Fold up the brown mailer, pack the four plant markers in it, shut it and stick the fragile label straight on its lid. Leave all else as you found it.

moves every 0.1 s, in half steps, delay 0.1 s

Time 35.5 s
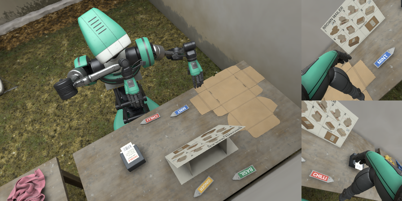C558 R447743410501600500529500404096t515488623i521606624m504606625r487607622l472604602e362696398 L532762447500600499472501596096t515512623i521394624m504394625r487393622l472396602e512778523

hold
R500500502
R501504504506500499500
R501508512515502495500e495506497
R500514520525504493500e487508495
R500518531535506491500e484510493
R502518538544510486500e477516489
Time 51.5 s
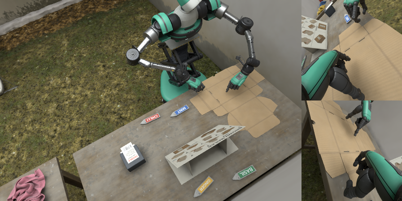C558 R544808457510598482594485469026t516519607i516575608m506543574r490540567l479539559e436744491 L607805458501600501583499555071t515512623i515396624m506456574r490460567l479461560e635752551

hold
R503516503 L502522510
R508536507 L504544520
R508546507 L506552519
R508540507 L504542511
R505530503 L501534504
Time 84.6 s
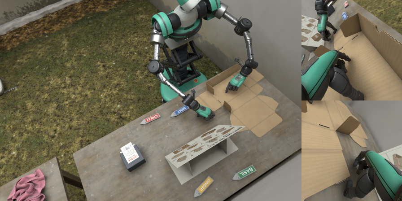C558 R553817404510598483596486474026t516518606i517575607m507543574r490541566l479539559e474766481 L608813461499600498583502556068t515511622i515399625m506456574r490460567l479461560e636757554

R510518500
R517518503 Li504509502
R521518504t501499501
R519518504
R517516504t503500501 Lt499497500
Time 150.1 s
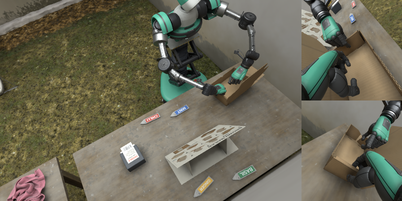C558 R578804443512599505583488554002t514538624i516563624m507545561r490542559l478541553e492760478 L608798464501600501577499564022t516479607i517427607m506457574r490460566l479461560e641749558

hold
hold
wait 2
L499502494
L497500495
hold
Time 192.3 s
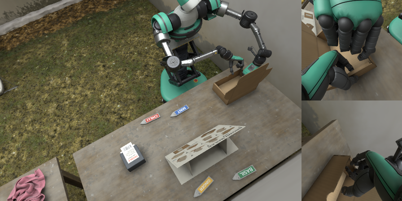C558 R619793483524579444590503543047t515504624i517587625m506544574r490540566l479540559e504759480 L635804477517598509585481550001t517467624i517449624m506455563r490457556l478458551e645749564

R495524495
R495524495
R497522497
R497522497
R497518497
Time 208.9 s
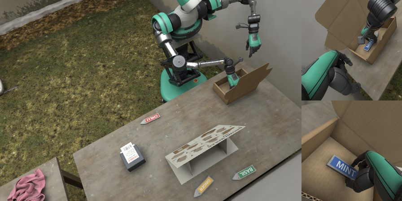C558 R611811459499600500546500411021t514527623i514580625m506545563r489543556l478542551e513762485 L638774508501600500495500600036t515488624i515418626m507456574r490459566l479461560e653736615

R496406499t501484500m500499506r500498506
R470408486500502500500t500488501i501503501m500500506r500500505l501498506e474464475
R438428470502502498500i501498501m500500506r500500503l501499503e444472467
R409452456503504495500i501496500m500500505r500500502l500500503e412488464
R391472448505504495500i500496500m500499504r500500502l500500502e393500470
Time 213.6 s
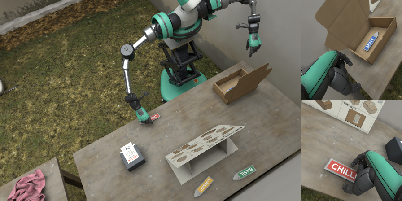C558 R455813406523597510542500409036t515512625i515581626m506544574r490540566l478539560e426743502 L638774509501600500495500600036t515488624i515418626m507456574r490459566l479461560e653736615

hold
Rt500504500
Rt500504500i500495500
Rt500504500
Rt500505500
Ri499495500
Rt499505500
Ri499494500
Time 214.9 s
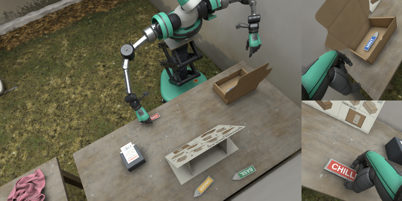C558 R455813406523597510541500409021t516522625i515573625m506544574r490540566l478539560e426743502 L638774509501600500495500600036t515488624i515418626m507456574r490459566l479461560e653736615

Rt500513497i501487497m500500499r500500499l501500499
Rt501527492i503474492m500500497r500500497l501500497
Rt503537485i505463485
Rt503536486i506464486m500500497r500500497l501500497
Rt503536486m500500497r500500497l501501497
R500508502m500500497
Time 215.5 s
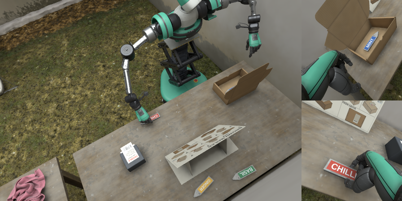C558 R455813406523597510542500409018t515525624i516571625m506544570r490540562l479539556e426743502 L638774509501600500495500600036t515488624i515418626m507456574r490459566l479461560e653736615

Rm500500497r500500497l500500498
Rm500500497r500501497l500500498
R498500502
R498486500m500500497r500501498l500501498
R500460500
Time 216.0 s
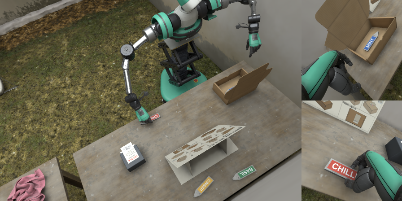C558 R455813407523597511542500409018t515525624i514571625m506544566r490541558l479540553e426743502 L638774508501600500495500600036t515488624i515418626m507456574r490459566l479461560e653736615

R502428500t503529490i505470490m500501498r500501498
R521416510t502521494i504478494m500501498r500501498l500501499
R549422520t502520494i503479494
R582440531t502524493i504475493m500501499r500501499l500501499
R604456539t503528491i505472491r500502500
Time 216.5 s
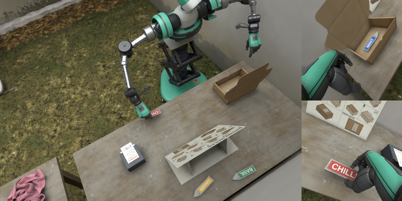C558 R462797409523597511542500409019t515524624i514571625m506545562r490542556l478541551e422735506 L637774508501600500495500600036t515488624i515418626m507456574r490459566l479461560e653736615

R614470545t503531489i505468489
R616472545t504535486i506465486
R618474544500498500500t504536485i507464485
R618474544
R618478544
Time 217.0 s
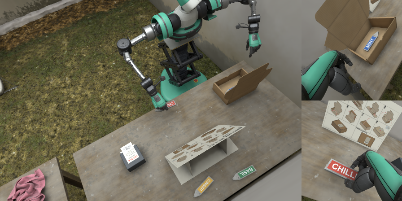C558 R491789419522597511542500409019t516525624i514571625m506545562r490543556l478542551e423736505 L637774508501600500495500600036t515488624i515418626m507456574r490459566l479461560e653736615

R620480544
R622484543502498498500
R621488541e546544455
R621492540e557544451
R621496540498500500500
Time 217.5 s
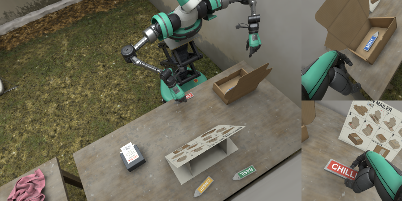C558 R522785430523597512543500410018t516525624i515571625m506545562r490543556l478542551e433746495 L637774508501600500495500600036t515488624i515418626m507456574r490459566l479461560e653736615

R621498541
R621500541
R621498541500498500500
R621502541e598530461
R619504542
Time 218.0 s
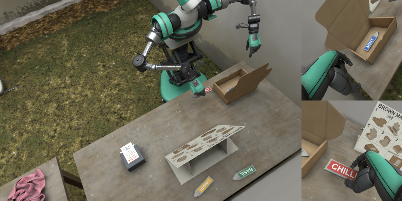C558 R553785439523597512544501410018t516525624i515571625m506545562r490543556l478542551e455757483 L637774508501600500495500600036t515488624i515418626m507456574r490459566l479461560e653736615

R620506544
R618506546
R618508546498498498500
R616510547e607506495
R618510546e609500501
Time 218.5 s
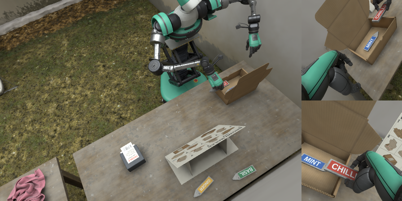C558 R584787450523597512544501410018t516525624i515571625m506545562r490543556l478542551e482762478 L638774508501600500495500600036t515488624i515418626m507456574r490459566l479461560e653736615

R614516545500498500500
R605528543
R579548532498498498500
R543570517
R511582506
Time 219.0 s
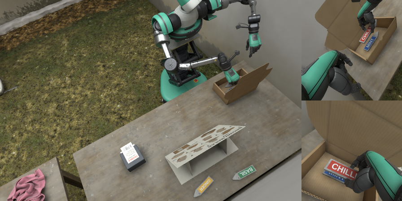C558 R610795459522597512546500411018t516525624i515571625m506545562r490543556l478542551e503765482 L638774508501600500495500600036t515488624i515418626m507456574r490459566l479461560e653736615

R498580500e494526511
R498564498
R498544498
R498526500
R496518501
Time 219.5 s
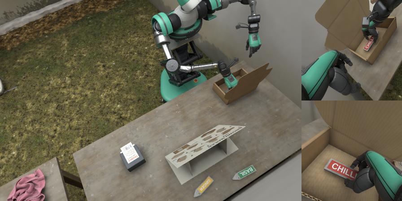C558 R611810459523597511546499411019t516525624i515571625m506545562r490543556l478542551e502769485 L637774508501600500495500600036t515488624i515418626m507456574r490459566l479461560e653736615

hold
hold
R498516500t503527491i504472491
R498514500t501510498i501490498
R498512500503500503500t499500500i500501500
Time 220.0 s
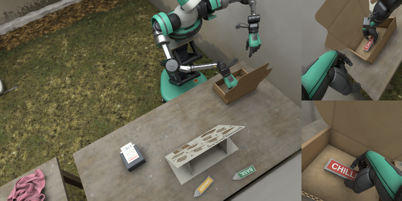C558 R610810459524597511546498411019t516524624i516571625m506545562r490543556l478542551e502769485 L637774509501600500495500600036t515488624i515418626m507456574r490459566l479461560e653736615

R498504500t500499500i500502500
R496486499501500506500t500499499i500502500
R493468495496500511500t500499499i500503500
R483456485487500525500t500494500i500506500m500499502r500499501l500499501
R469462478480500539500t500489500i500510500m500498506r500500503l501497503
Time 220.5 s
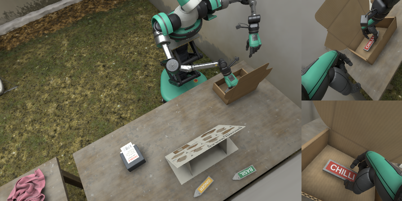C558 R608806458515599508546500411025t516520624i515575625m506545563r490543556l478541551e504766483 L638774508501600500495500600036t515488624i515418626m507456574r490459566l479461560e653736615

R462470473475500546500t499491501i500507501m500498507r500499504l500499504
R459476472474500549500i500503500m500499507r500496505l500499503
R457486472474500549500m500500506r500498506l501500505e532458497
R455494471475500546500r499500504
R453502473477500544500r500501503l501500504
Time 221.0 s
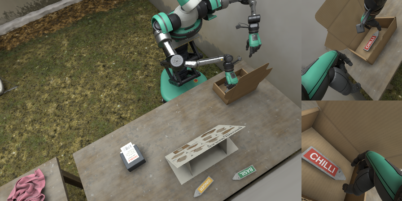C558 R596801451474596487546500411036t515511625i515582625m506543573r490541564l479539557e511756482 L638774508501600500495500600036t515488624i515418626m507456574r490459566l479461560e653736615

R456506475479500537500m500500501r500500502l500500502
R461506480487500523500
R468502484496500509500
R468500484
R461500482
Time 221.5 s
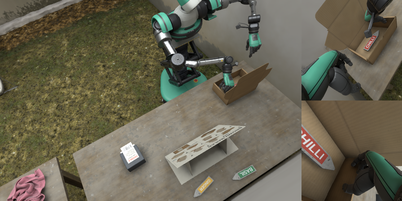C558 R586801445458588478546500411036t516511625i516582625m506543574r490541566l479539559e510755481 L638774508501600500495500600036t515488624i515418626m507456574r490459566l479461560e653736615

R447500474
R436500469t499501500e438494478
R420500460
R406500455
R397500450i499500501
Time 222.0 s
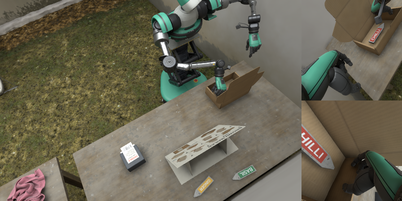C558 R569801437458588478546500411036t516512625i516582625m506543574r490541566l479539559e492754476 L638774508500600500495500600036t515488624i515418626m507456574r490459566l479461560e653736615

R393500449
R391498448i499500500e402486499
R391500448t499500500e405482504
R393500447e408482510
R393500447
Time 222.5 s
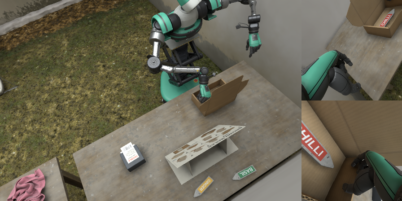C558 R541801425458588478546500411036t516512625i515582625m506543574r490541566l479539559e467751477 L638774508501600500495500600036t515488624i515418626m507456574r490459566l479461560e653736615

R393498447
R392498445502502500500t499499500
R393500447
R390500446
R391500448e441478529
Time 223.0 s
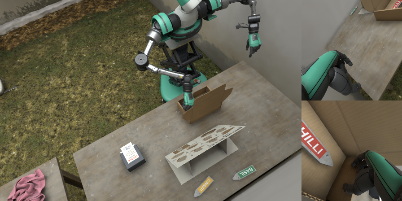C558 R514801412458588479545500411036t515512625i515582625m506543574r490541566l479539559e448748484 L638774508501600500495500600036t515488624i515418626m507456574r490459566l479461560e653737615

R393498447e445476530
R393498447
R393500447i501500500
R393500447
R395500449
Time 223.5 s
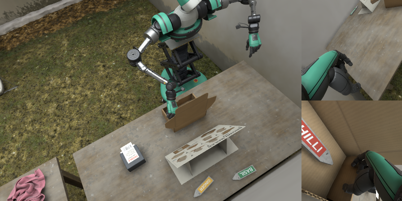C558 R486801399458588479545500411036t515511625i516582625m506543574r490541566l479539559e437744491 L638774508501600500495500600036t515488624i515418626m507456574r490459566l479461560e653736615

R406498455
R420498462i499500500
R440498470
R457500479
R472500485i499500500
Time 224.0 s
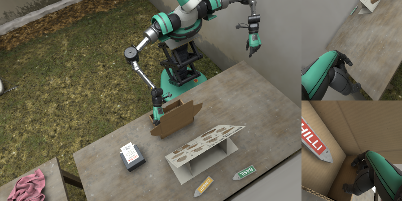C558 R467800390458588479545500411036t515511625i515582625m506543574r490541566l479539559e434743493 L638774508501600500495500600036t515488624i515418626m507456574r490459566l479461560e653736615

R482500492
hold
hold
hold
B501499498
B504498494
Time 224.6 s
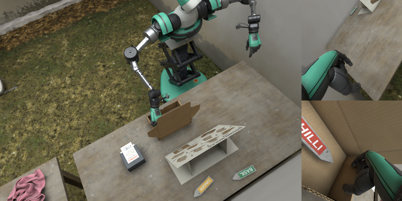C558 R465801389458588479545500411036t515511625i515582625m506543574r490541566l479539559e434743493 L638774508501600500495500600036t515488624i515418626m507456574r490459566l479461560e653736615

B509495487
B514492479
B519489472
B524487465
B528484459
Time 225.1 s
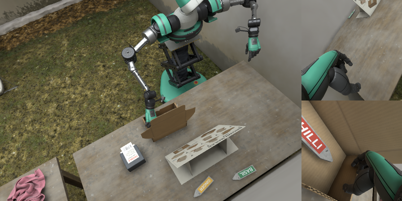C558 R452800386456588481539500408036t515511625i515582625m506543574r490541566l479539559e426743492 L632774494501600499502501600036t515488624i515418626m507456574r490459566l479461560e655736596

B531482453
B534480449
B537478444
B539476440
Ri499500500 B541475437
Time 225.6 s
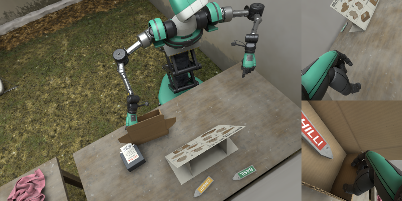C558 R417800383454588489523500403036t515511625i516581625m506543574r490541566l479539559e409742492 L613774457500600499519501598036t515488624i515418626m507456574r490459566l479461560e652736551

B542474436
Rt500499500 B543474436
B543474435
Ri500502500 B542474436
B541475438
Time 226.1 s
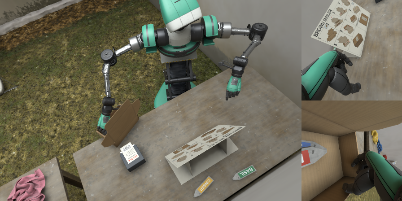C558 R370801388452588500500500400034t516513625i515580625m506543574r490541566l479539559e387743496 L578774415500600500541500591036t515488624i515418626m507456574r490459566l479461560e638736498

Rt499499500 B539476441
B537478445
B534480449
B531482454
R502496502 B527484459
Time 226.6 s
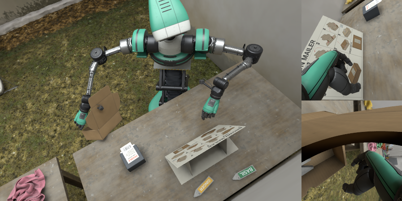C558 R331801400454588510480500402036t515512625i515582625m506543574r490541566l479539559e371743503 L540774386500600500558500581036t515488624i515418626m507456574r490459566l479461560e617736457

B523487466
B519490472
B514492480
B509495487
hold
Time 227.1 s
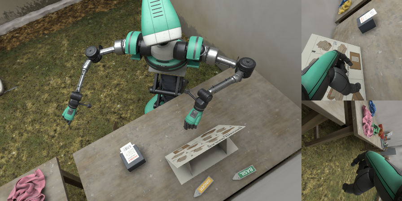C558 R312801410455588514470500405036t515512625i515582625m506543574r490541566l479539559e363742507 L519774374500600500566500575036t515488624i515418626m507456574r490459566l479461560e605736440

hold
hold
hold
hold
hold
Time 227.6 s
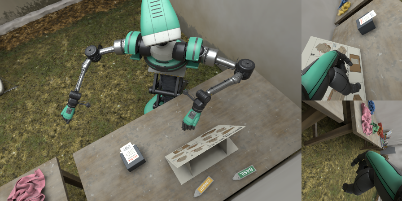C558 R312800411455588515469500405036t515512625i515582625m506543574r490541566l479539559e363742507 L518774374500600499567500574036t515488624i515418626m507456574r490459566l479461560e604736439

hold
hold
R544476503499498486500
R585456506496494472500
R606442508495494466500
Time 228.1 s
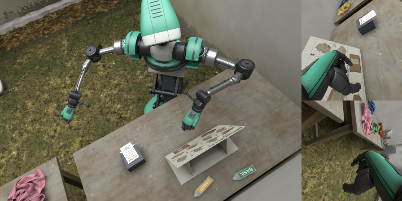C558 R317798410460591513471501404036t515512625i515582625m506543574r490541566l479539559e363741510 L518774374500600499567500574036t515488624i515418626m507456574r490459566l479461560e604736439

R606442510496494464500
R608442508496492464500
R608442508496492462500
R608444508496494462500
R600446507497494466500
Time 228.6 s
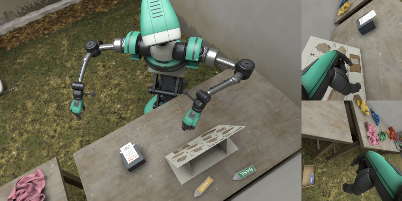C558 R346784412488599506478504403036t515512625i515582625m506543574r490541566l479539559e363737517 L518774374500600499567500574036t515488624i515418626m507456574r490459566l479461560e604736439

R566464504499496478500
R527484502500498490500
hold
hold
R521500491500478498500 L500468502
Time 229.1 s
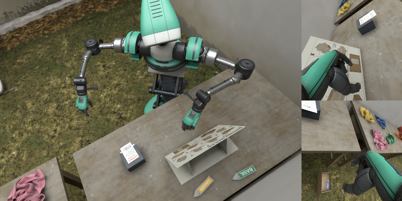C558 R357778412500600505481505402036t515512625i515582625m506543574r490541566l479539559e363736518 L518774374500600499567500574036t515488624i515418626m507456574r490459566l479461560e604736439

R543498481498458498500 L501436504
R554498474498446498500 L501418504
R554498474498446498500 L501420504
R554498476497446497500 L501420506
R554498476498446498500e501508457 L501418506
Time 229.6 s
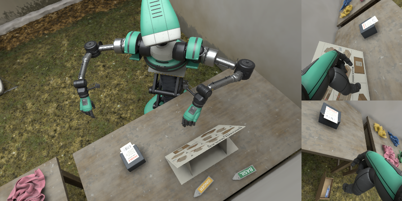C558 R368778407500600504518504402036t515512625i515582625m506543574r490541566l479539559e363738511 L519758375500600499567501574036t515488624i515418626m507456574r490459566l479461560e603734437

R554496476498446498500e503506454 L501418504
R554496476498446498500e504508452 L501420504502500502500
R554498476498446498500 L501420504
R554500474498446498500 L499420506
R554496474498446498500 L499420504
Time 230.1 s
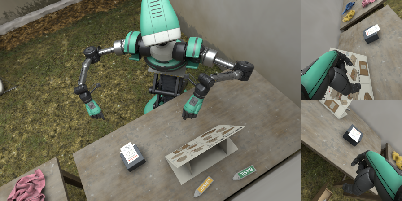C558 R382778400499600501562502421036t515512625i515582625m506543574r490541566l479539559e364741498 L519738376500600500567500574036t515488624i515418626m507456574r490459566l479461560e598730431

R548498477498450498500 L501426504e476476474
R532498487498468498500 L501452504e484480485
L500480502
hold
hold
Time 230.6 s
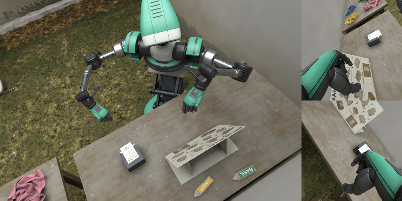C558 R390778396500600500582500442036t515512625i515582625m506543574r490541566l479539559e366743490 L519726377500600500567500574036t515488624i515418626m507456574r490459566l479461560e595727427

hold
B499498501
B498495504
B496492507
B494489509
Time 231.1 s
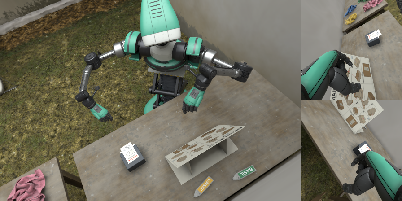C558 R390778396500600500582500442036t515512625i515582625m506543574r490541566l479539559e364743490 L519726378500600500566500575036t515488624i515418626m507456574r490459566l479461560e595727430

B492485512
R500498500 B491481515
B489478518
B487475521
B486472524
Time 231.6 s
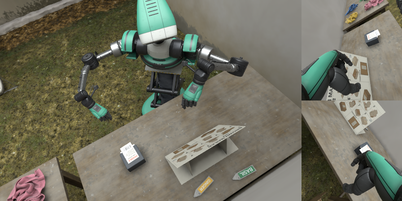C558 R388778398500600500584500446036t515512625i515582625m506543574r490541566l479539559e358743490 L518726386500600500563500578036t515488624i515418626m507456574r490459566l479461560e591727443

B485469526
B483466528
B482463531
B481460533
L498498502 B480457535
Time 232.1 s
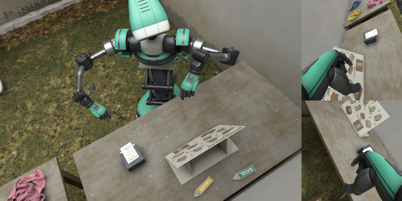C558 R386778400500600500589500455036t515512625i515582625m506543574r490541566l479539559e346743489 L516726402500600500555500584036t515488624i515418626m507456574r490459566l479461560e582727467

B478455536
B477453538
B477452540
B476450542
B475448543
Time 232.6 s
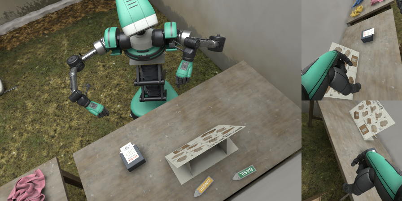C558 R381777404500600500595500468036t515512625i515582625m506543574r490541566l479539559e329743486 L510725423500600500543500590036t515488624i515418626m507456574r490459566l479461560e567727496

B474446544
B475445545
B474445545
B474444546
R500500500 B473444546
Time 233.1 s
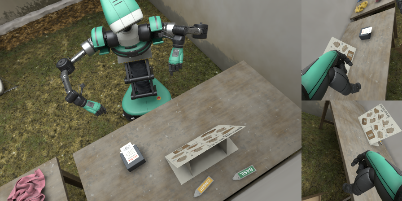C558 R375778407500600500599500483036t515512625i515582625m506543574r490541566l479539559e311743480 L500725447500600500528500596036t515488624i515418626m507456574r490459566l479461560e544727528

B473443546
B473443546
B474443547
B474444546
B474445545
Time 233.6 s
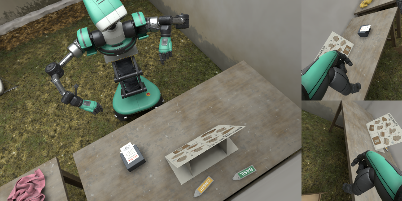C558 R369777410500600500600500499036t515512625i515582625m506543574r490541566l479539559e294743471 L485725469500600500512500599036t515488624i515418626m507456574r490459566l479461560e516727556

B474446544
B475447544
B475448543
B476450541
B477452539
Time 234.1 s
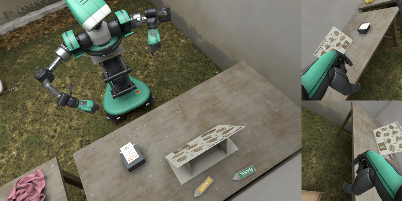C558 R363778411500600500599500515036t515512625i515582625m506543574r490541566l479539559e279743460 L468725488500600500496500600036t515488624i515418626m507456574r490459566l479461560e485727579

B478454538
B479456537
B480458534
B481461532
B482464530
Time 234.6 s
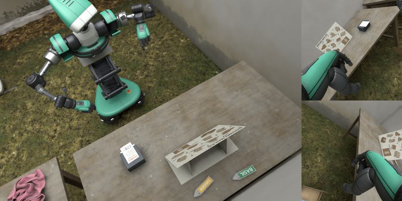C558 R357777411500600500596500527036t515512625i515582625m506543574r490541566l479539559e268743450 L452725501500600500484500599036t515488624i515418626m507456574r490459566l479461560e458727593

B483466528
B485469525
B486472523
B488476520
B489479518
